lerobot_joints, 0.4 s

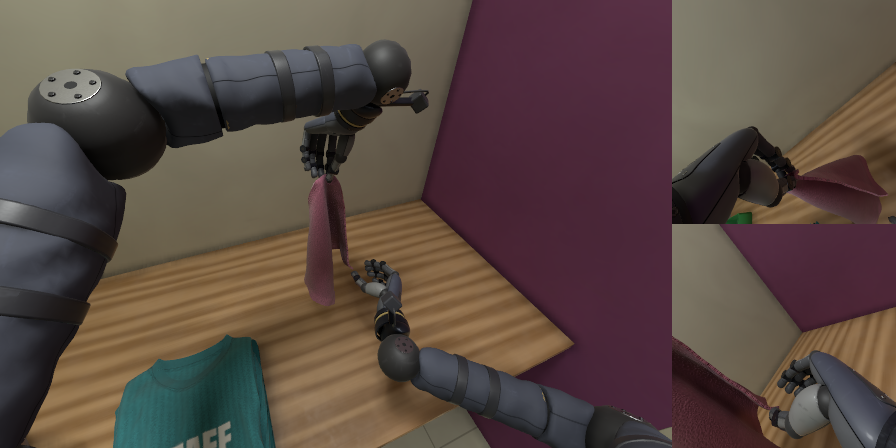R joints 27 34 -68 116 -40 -69 164, 539 -64 198, 74 62 -25, 64 -77 0, 28, tips 15 26 125, 21 68 125, 4 68 125, -12 69 122, -27 71 109. L joints 113 1 -99 68 76 -104 82, 600 19 429, -12 23 -97, -89 -45 0, 0, tips 16 -36 124, 22 -51 126, 6 -50 126, -12 -47 122, -28 -49 109. Torso joints 781. Base. Head 0 41. Camera 134 0 701, 75 0 -66, 0 -100 0
{"right_j1.pos": 27.0, "right_j2.pos": 34.1, "right_j3.pos": -68.5, "right_j4.pos": 115.5, "right_j5.pos": -39.5, "right_j6.pos": -68.6, "right_j7.pos": 163.8, "right_grip.pos": 29, "right_thumb_x.pos": 15.1, "right_thumb_y.pos": 25.5, "right_thumb_z.pos": 124.5, "right_index_x.pos": 20.9, "right_index_y.pos": 68.5, "right_index_z.pos": 125.1, "right_middle_x.pos": 4.1, "right_middle_y.pos": 68.2, "right_middle_z.pos": 125.0, "right_ring_x.pos": -12.4, "right_ring_y.pos": 68.9, "right_ring_z.pos": 121.7, "right_little_x.pos": -27.5, "right_little_y.pos": 71.4, "right_little_z.pos": 109.0, "left_j1.pos": 112.8, "left_j2.pos": 1.4, "left_j3.pos": -99.0, "left_j4.pos": 68.0, "left_j5.pos": 76.5, "left_j6.pos": -104.0, "left_j7.pos": 81.9, "left_grip.pos": 0, "left_thumb_x.pos": 15.8, "left_thumb_y.pos": -35.6, "left_thumb_z.pos": 124.2, "left_index_x.pos": 21.7, "left_index_y.pos": -50.7, "left_index_z.pos": 125.8, "left_middle_x.pos": 5.6, "left_middle_y.pos": -49.9, "left_middle_z.pos": 125.8, "left_ring_x.pos": -12.2, "left_ring_y.pos": -46.9, "left_ring_z.pos": 122.0, "left_little_x.pos": -28.0, "left_little_y.pos": -49.0, "left_little_z.pos": 109.3, "t1.pos": 780.7, "forward.pos": 0.0, "left.pos": 0.0, "turn_left.pos": 0.0, "pan.pos": 0.1, "tilt.pos": 41.2}

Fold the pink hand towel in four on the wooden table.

{"right_j1.pos": 22.9, "right_j2.pos": 28.1, "right_j3.pos": -62.3, "right_j4.pos": 110.0, "right_j5.pos": -41.7, "right_j6.pos": -63.5, "right_j7.pos": 160.0, "right_grip.pos": 28, "right_thumb_x.pos": 15.1, "right_thumb_y.pos": 25.4, "right_thumb_z.pos": 123.8, "right_index_x.pos": 20.9, "right_index_y.pos": 68.0, "right_index_z.pos": 125.3, "right_middle_x.pos": 4.1, "right_middle_y.pos": 67.8, "right_middle_z.pos": 125.0, "right_ring_x.pos": -12.4, "right_ring_y.pos": 68.9, "right_ring_z.pos": 121.7, "right_little_x.pos": -27.4, "right_little_y.pos": 71.2, "right_little_z.pos": 108.9, "left_j1.pos": 112.8, "left_j2.pos": 1.4, "left_j3.pos": -99.0, "left_j4.pos": 68.0, "left_j5.pos": 76.5, "left_j6.pos": -104.0, "left_j7.pos": 81.9, "left_grip.pos": 0, "left_thumb_x.pos": 20.1, "left_thumb_y.pos": -75.2, "left_thumb_z.pos": 103.2, "left_index_x.pos": 17.9, "left_index_y.pos": -25.4, "left_index_z.pos": 112.6, "left_middle_x.pos": 4.9, "left_middle_y.pos": -38.2, "left_middle_z.pos": 119.3, "left_ring_x.pos": -12.1, "left_ring_y.pos": -47.5, "left_ring_z.pos": 121.7, "left_little_x.pos": -27.9, "left_little_y.pos": -49.2, "left_little_z.pos": 109.3, "t1.pos": 781.2, "forward.pos": 0.0, "left.pos": 0.0, "turn_left.pos": 0.0, "pan.pos": 0.1, "tilt.pos": 41.2}
